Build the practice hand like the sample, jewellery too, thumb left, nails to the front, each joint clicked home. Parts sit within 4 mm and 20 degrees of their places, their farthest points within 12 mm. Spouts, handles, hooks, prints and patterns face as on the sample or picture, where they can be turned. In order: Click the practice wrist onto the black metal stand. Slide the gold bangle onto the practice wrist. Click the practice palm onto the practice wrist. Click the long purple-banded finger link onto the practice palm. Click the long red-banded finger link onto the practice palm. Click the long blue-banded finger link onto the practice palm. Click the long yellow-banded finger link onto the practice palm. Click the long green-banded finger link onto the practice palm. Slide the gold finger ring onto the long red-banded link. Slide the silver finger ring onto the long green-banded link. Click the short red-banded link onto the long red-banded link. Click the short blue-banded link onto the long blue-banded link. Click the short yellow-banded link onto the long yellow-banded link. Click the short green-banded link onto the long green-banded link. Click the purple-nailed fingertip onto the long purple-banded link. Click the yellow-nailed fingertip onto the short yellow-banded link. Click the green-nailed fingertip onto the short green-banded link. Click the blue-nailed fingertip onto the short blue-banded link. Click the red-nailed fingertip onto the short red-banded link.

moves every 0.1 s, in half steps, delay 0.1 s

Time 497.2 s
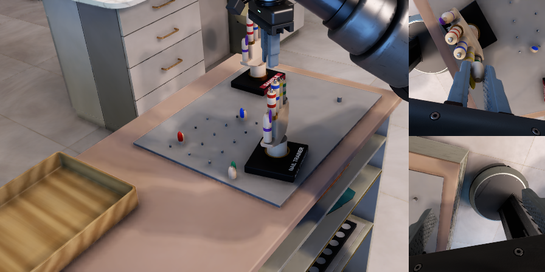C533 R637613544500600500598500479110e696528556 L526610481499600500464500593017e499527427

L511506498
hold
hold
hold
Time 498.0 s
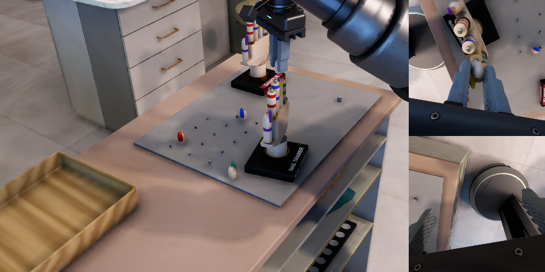C533 R637613544500600500598500479110e696528556 L529614480498600504458496591017e498528427

L500516500
L500514500
L500510500
L500510500
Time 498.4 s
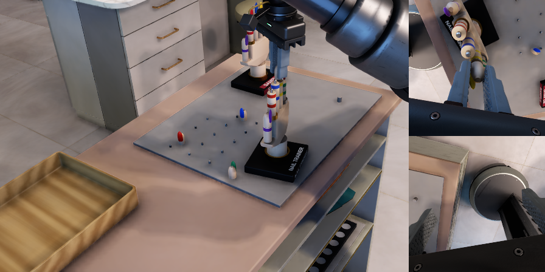C533 R637613544500600500598500479110e696528556 L529617480498600505458495591017e497530427

hold
hold
hold
L497516499
L496522500
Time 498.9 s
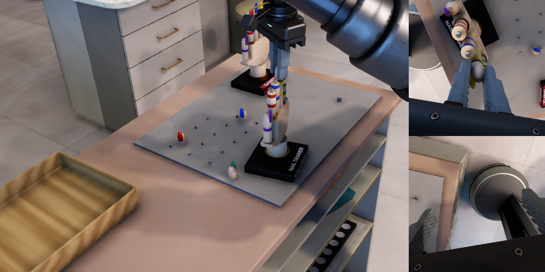C533 R637613544500600500598500479110e696528556 L529617480498600505458494591017e497531428

L496526500
L494528501
L494528501
hold
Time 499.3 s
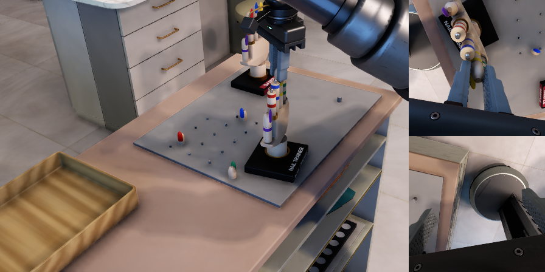C533 R637613544500600500598500479110e696528556 L529618481498600506458494591017e496532428

hold
L497512499
L499504498
L501500497
L502498499
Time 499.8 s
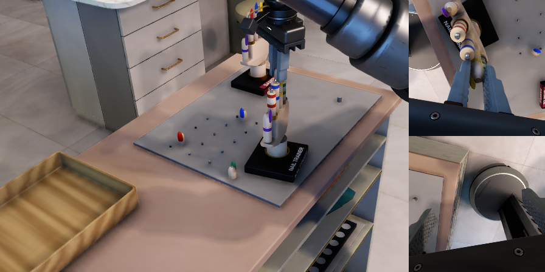C533 R637613544500600500598500479110e696528556 L529619481498600506458494591017e496532428

hold
L502498499
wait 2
L502498499499500498510
hold
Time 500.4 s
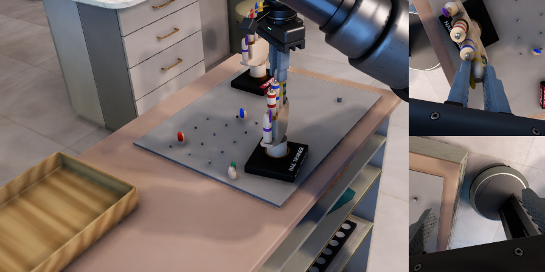C533 R637613544500600500598500479110e696528556 L529619481498600505458494591017e496532428

hold
hold
L502492499497500499500
L501480497492500498500e511482503
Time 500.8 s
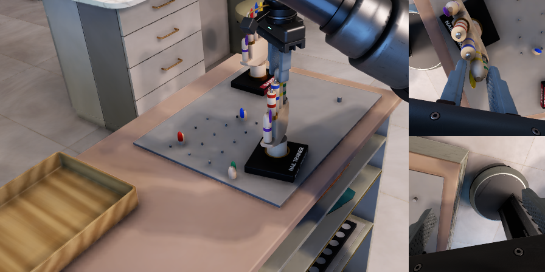C533 R637613544500600500598500479110e696528556 L529618480498600505458495591027e496532428

L497462495491506496500e515474494
L489442493494514497500e516470477
L470448485497522499500
L445478474500528500500
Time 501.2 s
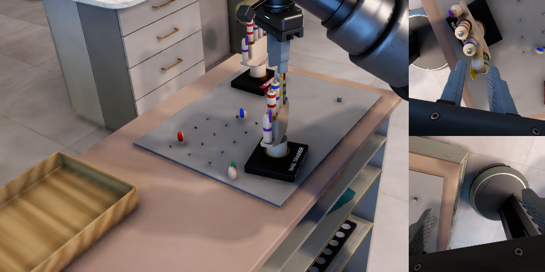C533 R637613544500600500598500479110e696528556 L528612480500600500462500592027e499527426

L426520465500530500500
L418552462500532500500
L424572466500534500500
L436586470500534500500e468558473
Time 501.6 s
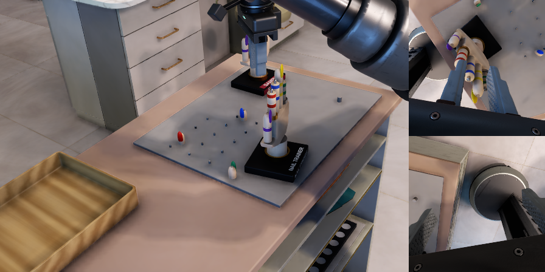C533 R637613544500600500598500479110e696528556 L515612474501600500481500598027e494533416

L449594476501534502500
L461602481499536503500
L470608485501536502500
L477610488500534500500
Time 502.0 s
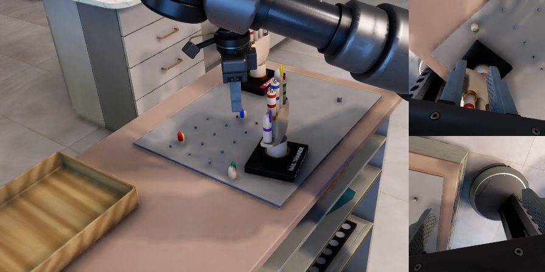C533 R637613544500600500598500479110e696528557 L505630469500600500505500600027e488545412

L484608493500534500500e477570509
L491602496501532502500e481572516
L496584498501526502500e483566507
L497558499503518501500e490550503
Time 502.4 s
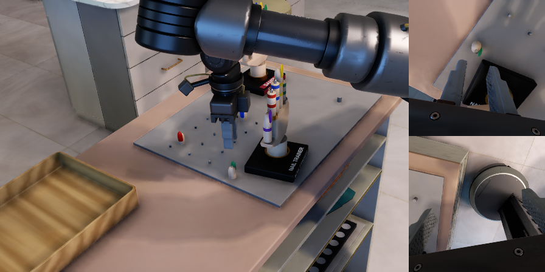C533 R637613544500600500598500479110e696528556 L501652467500600499528501596027e483558415

L499532498500510500500
L500514500
hold
hold
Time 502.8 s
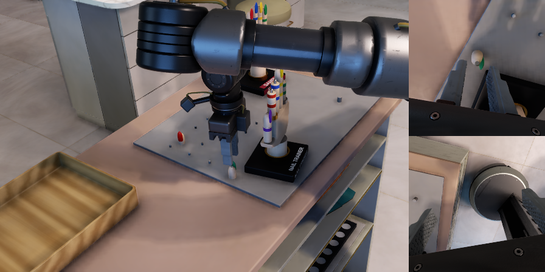C533 R637613544500600500598500479110e696528556 L500660467500600499536500593027e482565416

hold
L502510499
L502522499
L502542499e494536501
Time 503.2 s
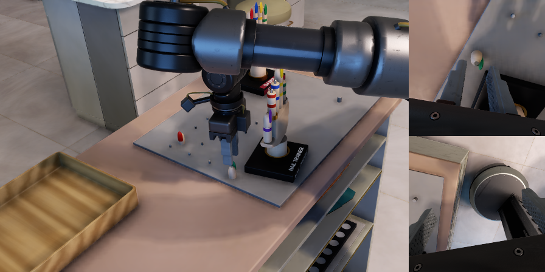C533 R637613544500600500598500479110e696528556 L501661467500600500536500593027e482565416

L501554502e493548504
L500550500e495540503
L501534502e498520508
L502518499e498510501
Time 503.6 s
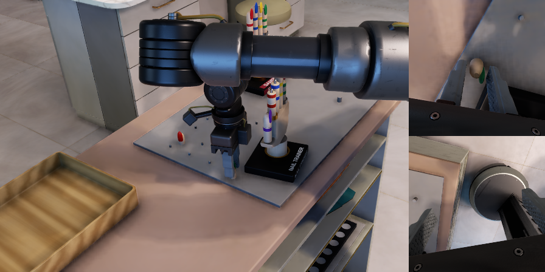C533 R637613544500600500598500479110e696528556 L501670467500600500536500593027e481573417

Le499502503
hold
L500498500503500501473
L500500500
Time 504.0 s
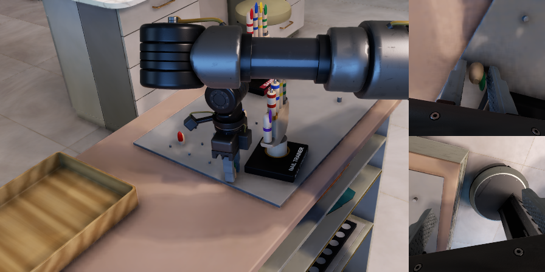C533 R637613544500600500598500479110e696528557 L501672467500600500536500593027e481574418

L500498500500500500500
hold
hold
hold
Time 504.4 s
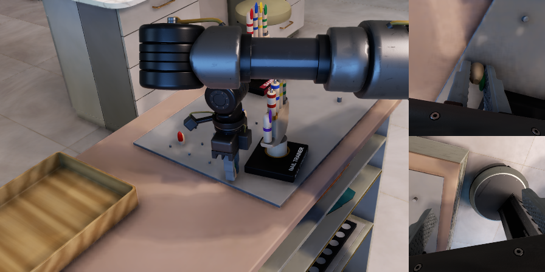C533 R637613544500600500598500479110e696528557 L501672467500600500536500593017e481574418

hold
hold
L500486500
L500466500
L500432500500502500500
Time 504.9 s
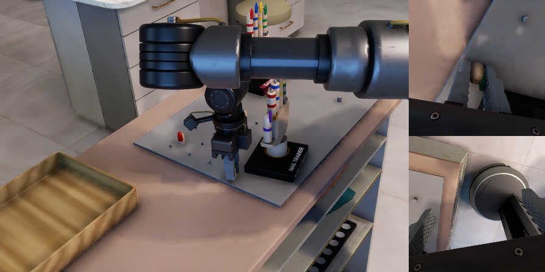C533 R637613544500600500598500479110e696528557 L501672467500600500536500593017e481573417

L500406500500506500500
L503388501500518500500e509442481
L503382501500532500500e515426482
L504380502498540501500e518420487
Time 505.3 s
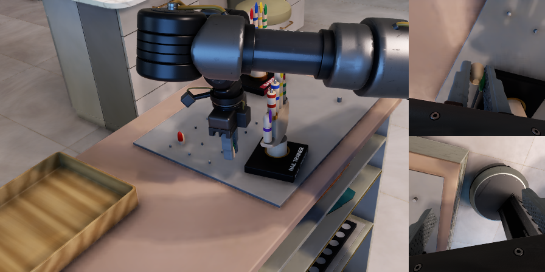C533 R637613544500600500598500479110e696528557 L501655467500600501540499591017e482565413

L505378504497542499500e523412489
L507380505497542499500e529410490
L510380506499542498500e538404489
L514380508500542500500e542408492
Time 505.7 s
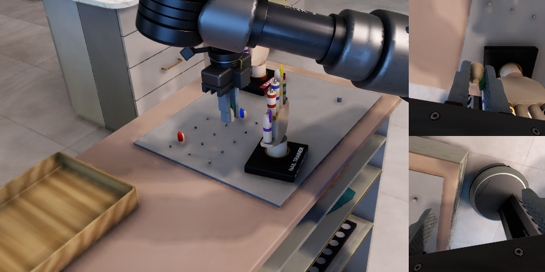C533 R637613544500600500598500479110e696528556 L502631468500600500564500577017e486549410

L518382510500542500500e548406495
L524384514500542500500e549414501
L529384518500542500500e551420507
L539390523500542500500e552428518
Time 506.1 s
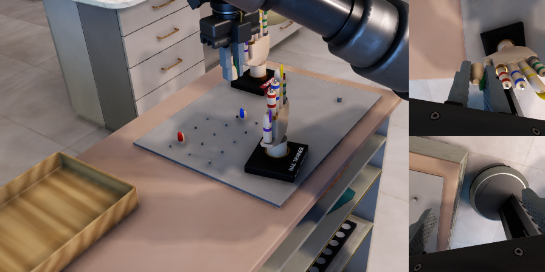C533 R637613544500600500598500479110e696528556 L505607470500600501583500555017e495530409

L550396533500542500500e567418523
L566418542500542500500e567424535
L579444549500540500500e559442545
L579492549499538498500
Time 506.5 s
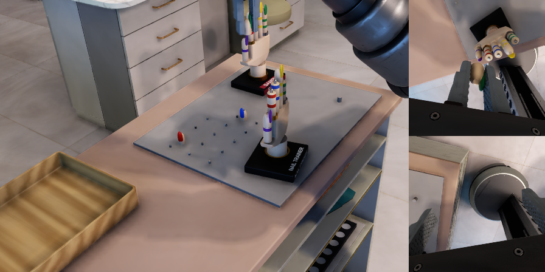C533 R636613544500600500598500479110e696528556 L515587476500600501596500529017e508515413

L570536545499538498500
L549580532499540498500
L531604521502540499500
L518614510502540499500
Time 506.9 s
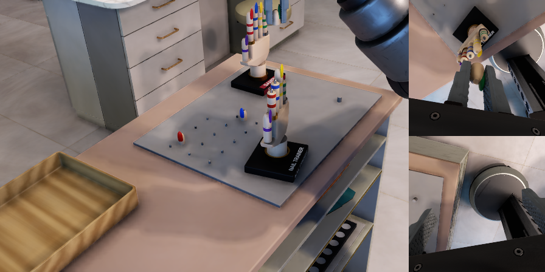C533 R637613544500600500598500479110e696528556 L529591484499600499600501502017e511513424

L510610506502536499500
L505586501502528499500
L503554501502518499500
L499526498500510500500
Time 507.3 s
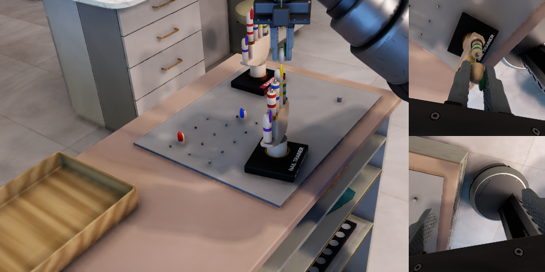C533 R637613544500600500598500479110e696528556 L531612486500600500598500478017e504523433

hold
L500500500500500500500
hold
L500500500
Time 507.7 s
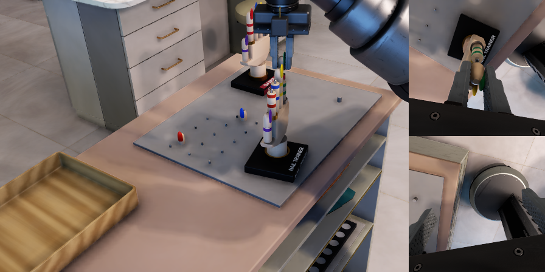C533 R637613544500600500598500479110e696528556 L531615486500600500596500474017e503524434

L500508500501500502500
L501520497501500506500
L501528497502500508500
L500524500
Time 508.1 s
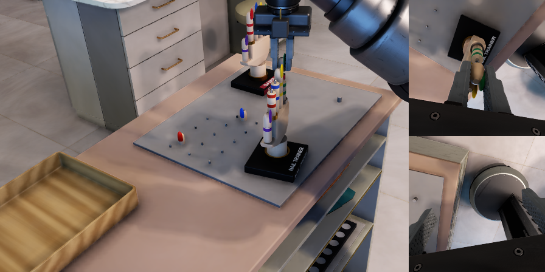C533 R637613544500600500598500479110e696528556 L531617486499600500597502474017e503525435

L500518500
L500514500
L500512500
L500510500
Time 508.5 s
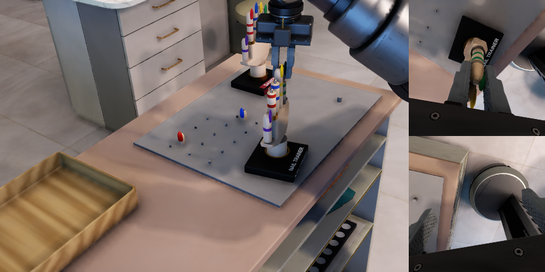C533 R637613544500600500598500479110e696528556 L531621486496600501596504474017e502527437

L500508500
hold
hold
L497514499
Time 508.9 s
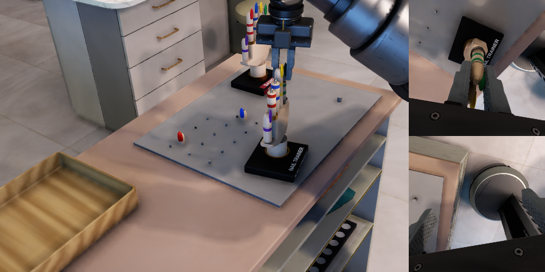C533 R637613544500600500598500479110e696528556 L531622486496600501596504474017e502527438

L496522500
L496524500
L494526501
hold
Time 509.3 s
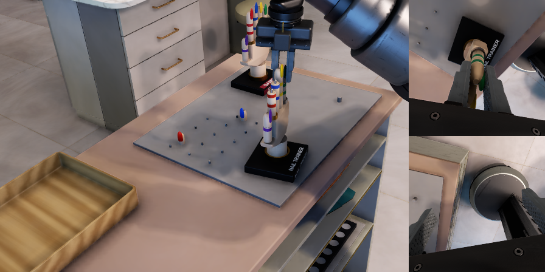C533 R637613544500600500598500479110e696528556 L531623486496600502596504474017e502528438

hold
L496520500
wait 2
L497512499
L499504498
L502500499
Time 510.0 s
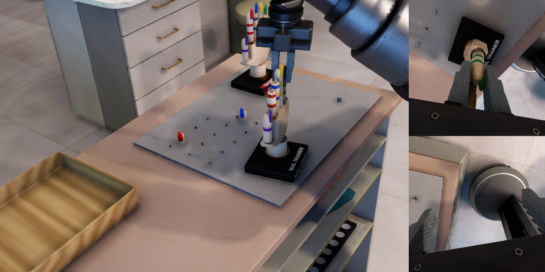C533 R637613544500600500598500479110e696528556 L531623486496600502596504474017e501528439

L502496499
hold
hold
L502496499500500500510
hold
